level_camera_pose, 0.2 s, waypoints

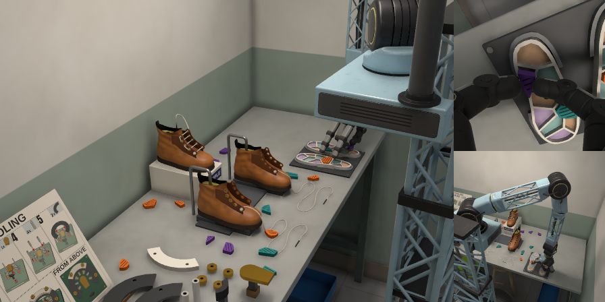R 433 903 1802, -4 100 -3, -79 -5 -62, 11, tips 0 -21 158, 30 112 167, 0 13 160, -30 112 167. Camera 945, -1 45 89, 100 3 0
R608726700496600497421495438011t500500500i500500500m500500500r500500500

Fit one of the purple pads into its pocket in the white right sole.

R608727701496600497421495438000t500502499i500500501m500496498
